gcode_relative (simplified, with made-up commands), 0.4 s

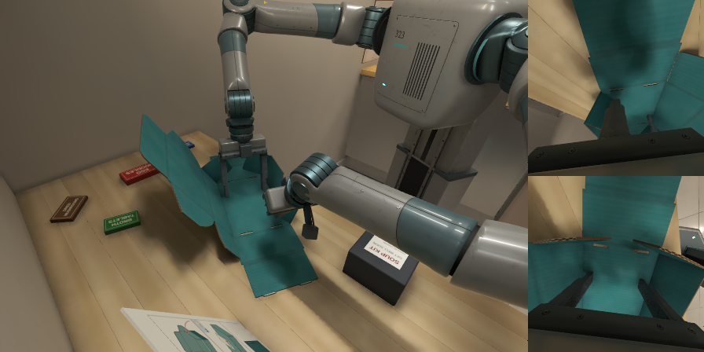R 556 -68 896, 0 16 -99, -100 2 0, 105. L 510 88 923, 0 -57 -82, 100 -1 0, 0. Base. Camera 727 563 1405, -28 -77 -57, -94 33 2

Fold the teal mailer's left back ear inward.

T1 G91 G1 X-0.2 Y0.7 Z0.2 A0.0 B0.0 C0.0 S106.4
T2 G91 G1 X34.9 Y48.0 Z24.4 A7.2 B-0.2 C0.0 S3.8
